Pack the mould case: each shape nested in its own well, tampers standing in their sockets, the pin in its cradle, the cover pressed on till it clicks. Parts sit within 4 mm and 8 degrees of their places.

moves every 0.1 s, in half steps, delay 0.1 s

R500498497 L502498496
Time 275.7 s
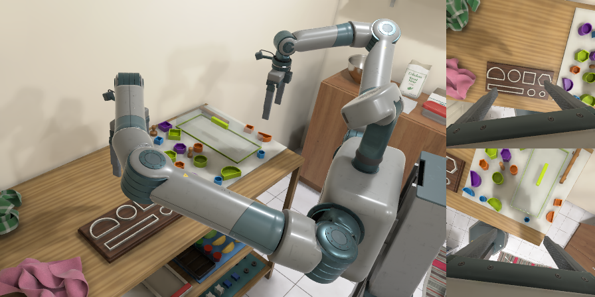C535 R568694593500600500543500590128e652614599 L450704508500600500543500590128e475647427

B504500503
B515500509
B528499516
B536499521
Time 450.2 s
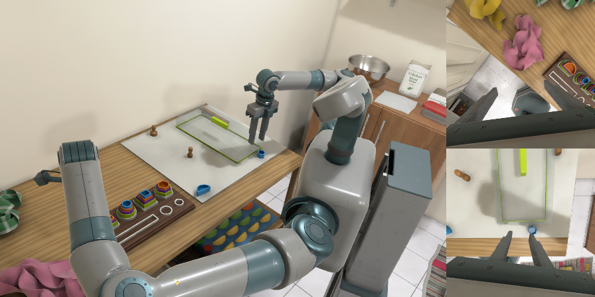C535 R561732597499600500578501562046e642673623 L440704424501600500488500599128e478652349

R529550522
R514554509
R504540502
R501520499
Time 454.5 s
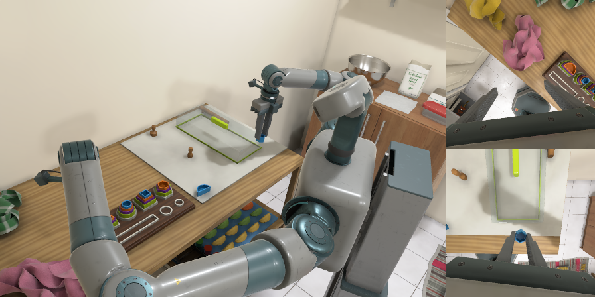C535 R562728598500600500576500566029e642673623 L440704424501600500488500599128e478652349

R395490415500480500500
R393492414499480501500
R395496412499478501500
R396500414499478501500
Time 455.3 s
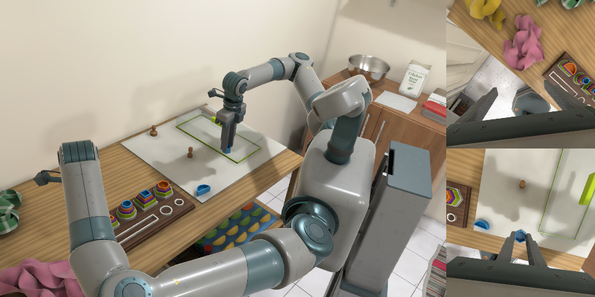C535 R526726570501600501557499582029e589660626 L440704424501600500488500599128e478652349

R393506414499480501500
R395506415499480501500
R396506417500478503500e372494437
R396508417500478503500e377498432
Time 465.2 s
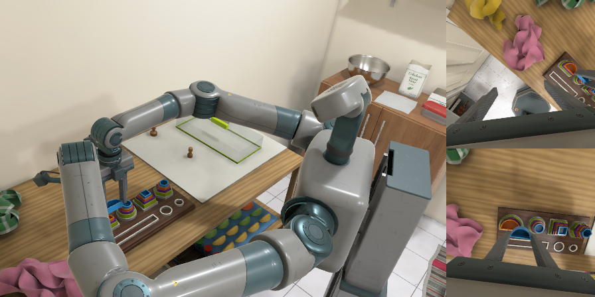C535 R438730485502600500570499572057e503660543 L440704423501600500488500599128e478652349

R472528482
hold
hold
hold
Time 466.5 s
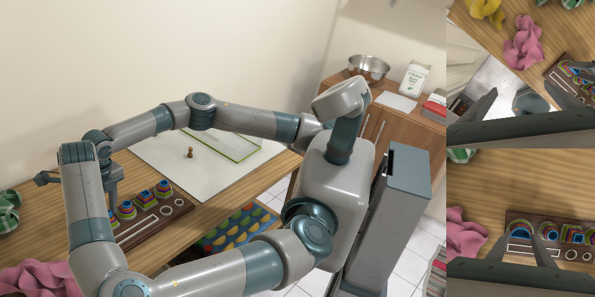C535 R433737481500600501569499573057e501665533 L440704423501600500488500599128e478652349

R503516500
R503514500
R504512502
hold
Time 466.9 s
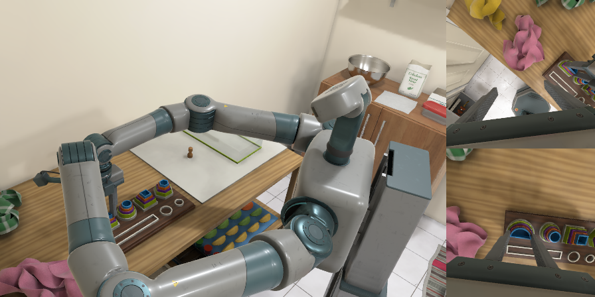C535 R433740481500600501569499573057e501667533 L440704423501600500488500599128e478652349

R503502503
hold
hold
hold
R503500500500500500510
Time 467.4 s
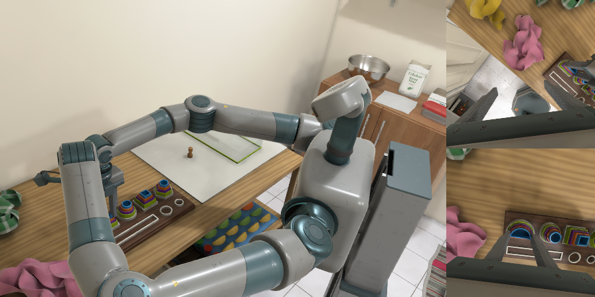C535 R433741481500600500569500573057e501668533 L440704423501600500488500599128e478652349

R503500500500500500509
hold
hold
hold
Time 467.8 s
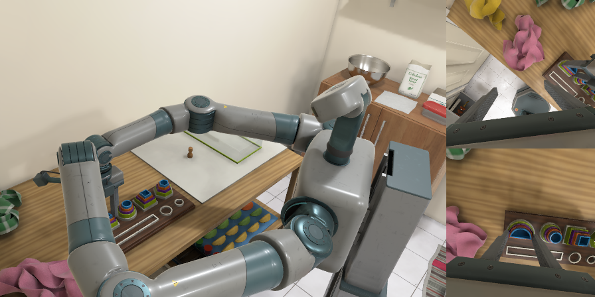C535 R433741481500600500569500573066e501668533 L440704423501600500488500599128e478652349

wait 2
R504474504
R504454510
R508446534
R512456565499502501468e508474555
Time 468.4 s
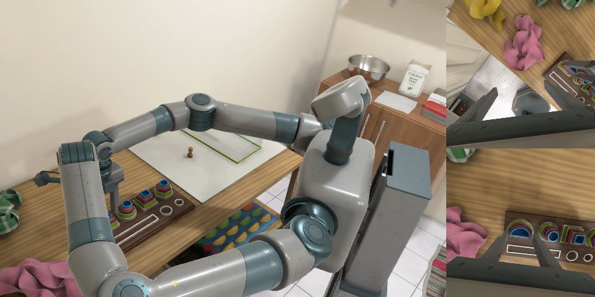C535 R433737482500600500569500573066e501666534 L440704423501600500488500599128e478652349

R516468601e516480587
R518478624e523486602
R522488636e527496607
R522492639e533498604
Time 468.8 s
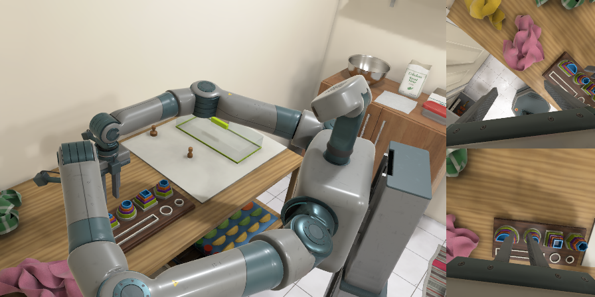C535 R435732499499600500569501572034e504662547 L440704423501600500488500599128e478652349

R523496641e536502599
R522498642e539504593
R522500642e543502589
R522500642
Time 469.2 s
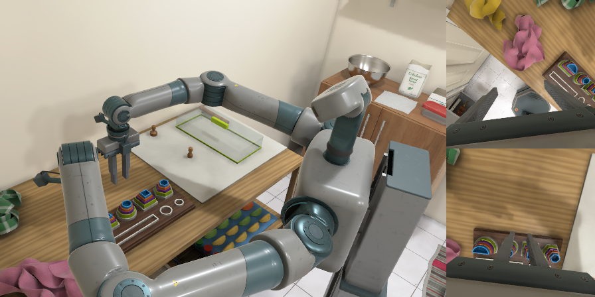C535 R439731522499600500569501572034e511661566 L440704423501600500488500599128e478652349

R522502642501500499500
R522504642
R522506642
R522506642e544508561
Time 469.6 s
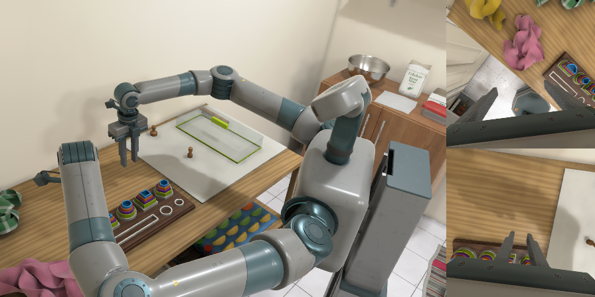C535 R442732546500600500569500572034e519662581 L440704423501600500488500599128e478652349

R522506642e545506556
R522504642e542508551
R520504641e538508543
R520506641
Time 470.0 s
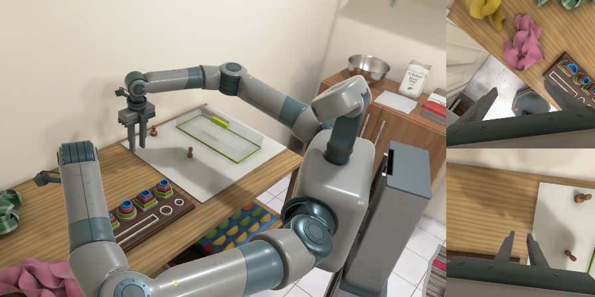C535 R445733571500600500569500572034e527663592 L440704423501600500488500599128e478652349

R520508641
R522508642
R522508642
R522510639
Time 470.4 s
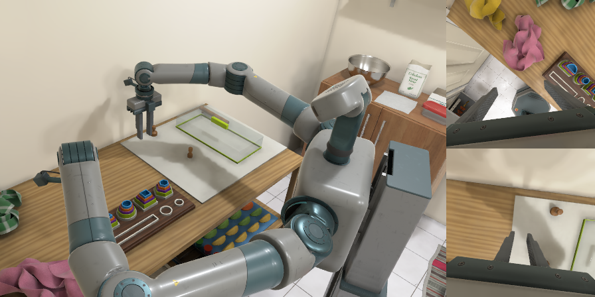C535 R448735595500600500569500572034e533665599 L440704423501600500488500599128e478652349

R522510636e504512504
R521512629e492510494
R518512609
R513512584
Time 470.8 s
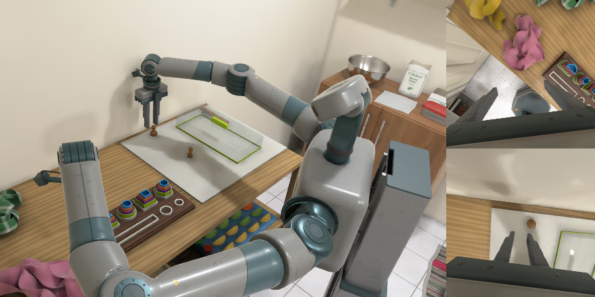C535 R451737618500600499569500572034e536667601 L440704423501600500488500599128e478652349

R509510550
hold
hold
hold
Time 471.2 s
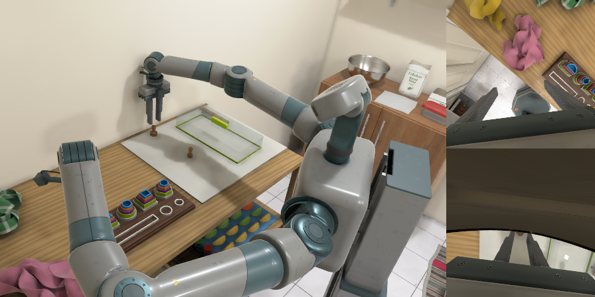C535 R453739626500600500569500572034e534669600 L440704423501600500488500599128e478652349

hold
hold
hold
R503498497
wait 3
R504510499
R504526499
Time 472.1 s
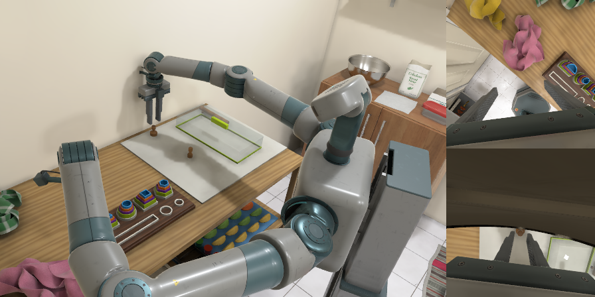C535 R452739626500600500569500572034e534669600 L440704423501600500488500599128e478652349

R504538499
R503540500
R501536499
R501528499
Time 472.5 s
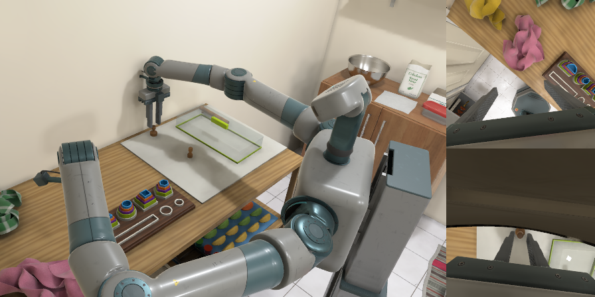C535 R453744626500600500569500572034e534672600 L440704423501600500488500599128e478652349

R503520497
R504512499
hold
hold
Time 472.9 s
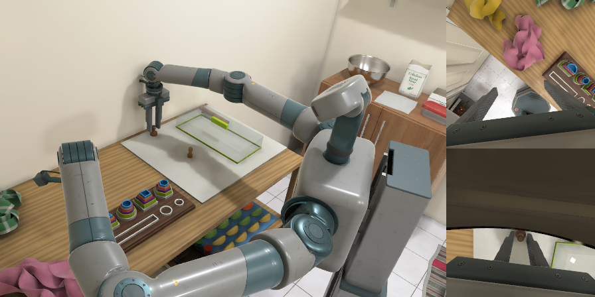C535 R452748626500600500569500572034e534675599 L440704423501600500488500599128e478652349

hold
R504498499500500500466
hold
hold
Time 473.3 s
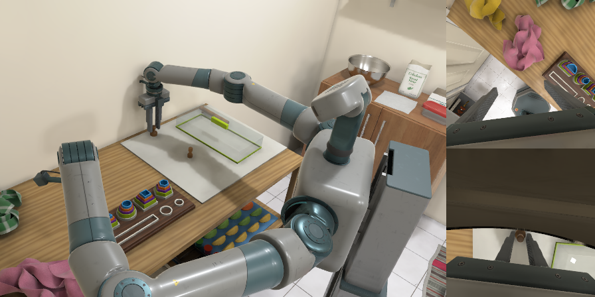C535 R452749626500600500569500572017e534675599 L440704423501600500488500599128e478652349

hold
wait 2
R504476496
R506452486
R511434462
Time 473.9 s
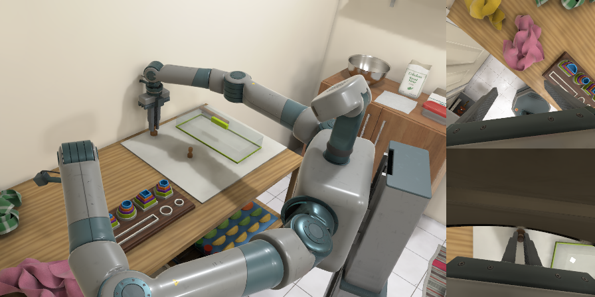C535 R452747626500600500569500572017e534674600 L440704423501600500488500599128e478652349

R519434433e528456523
R525440404e535460528
R529450385e533468524
R532460374e524474516
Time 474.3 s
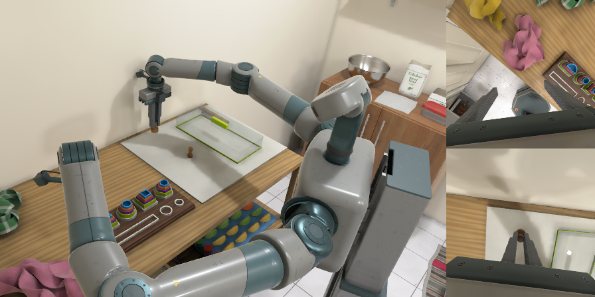C535 R455736615499600501569499572017e540667604 L440704423501600500488500599128e478652349

R533468369
R533476366
R532478365
R532482365
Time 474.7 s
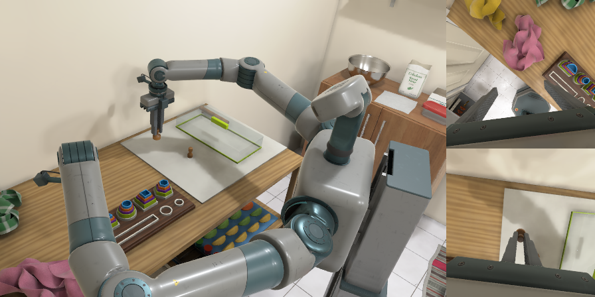C535 R460731593499600501569499572017e544663607 L440704423501600500488500599128e478652349

R532484365e483486485
R532486365e479484481
R533486364e471486475
R533488364e467488471
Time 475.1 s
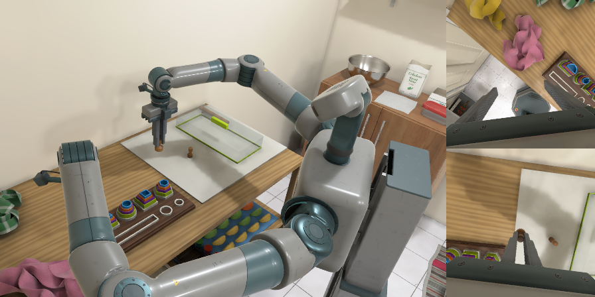C535 R465729570499600501569500572017e543660606 L440704423501600500488500599128e478652349

R532490365e464488468
R532492365
R533494366
R533500366
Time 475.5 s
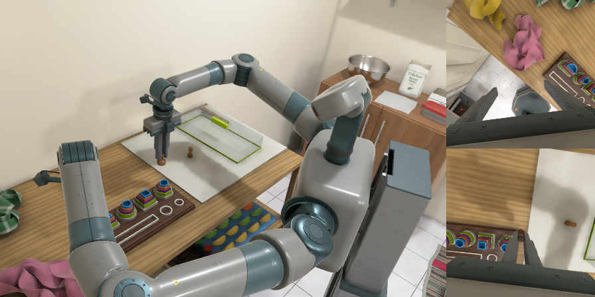C535 R470727547500600501569500572017e537657601 L440704423501600500488500599128e478652349

R532504368
R532510368
R532518371e444502435
R530530381e447506435
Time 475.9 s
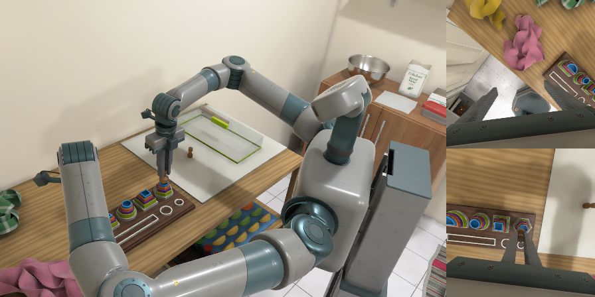C535 R475728524500600501569499572017e528657592 L440704423501600500488500599128e478652349

R525542396
R520552426
R514554454
R509538480
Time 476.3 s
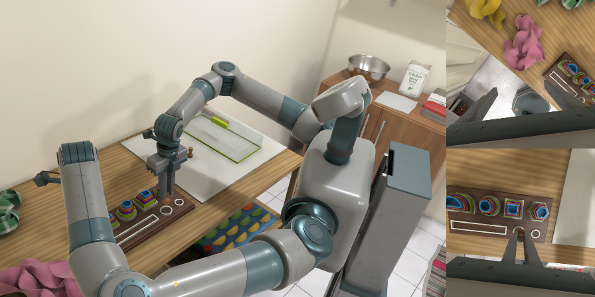C535 R478736507500600501569499572017e520658582 L440704423501600500488500599128e478652349

R506518494
hold
hold
hold
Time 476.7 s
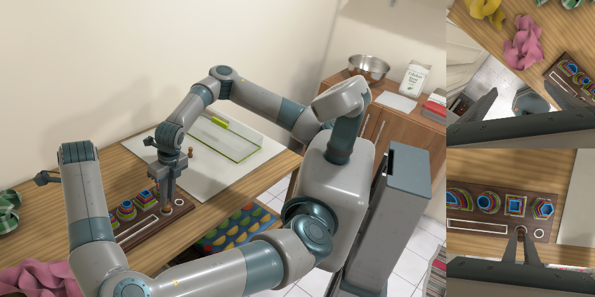C535 R479740506500600500569500572017e518662580 L440704423501600500488500599128e478652349

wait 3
R501498501
hold
hold
R501502504
R501504504
R501508504
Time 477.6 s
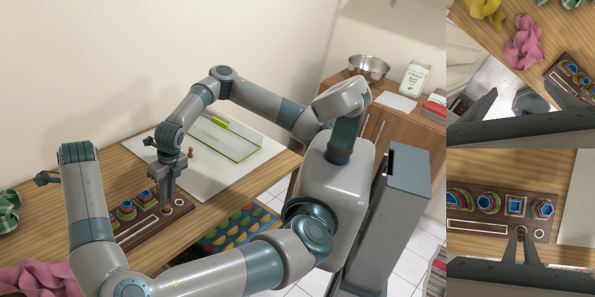C535 R479740506500600500569500572017e518662580 L440704423501600500488500599128e478652349

R503510503
R503512503
R504514502
R503514500
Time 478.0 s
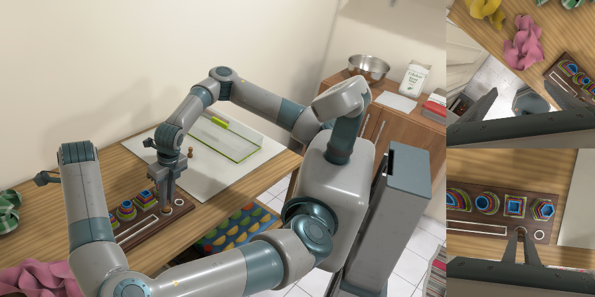C535 R479742506500600500569500572017e518663580 L440704423501600500488500599128e478652349

R503514500
R503512500
R501508501
hold
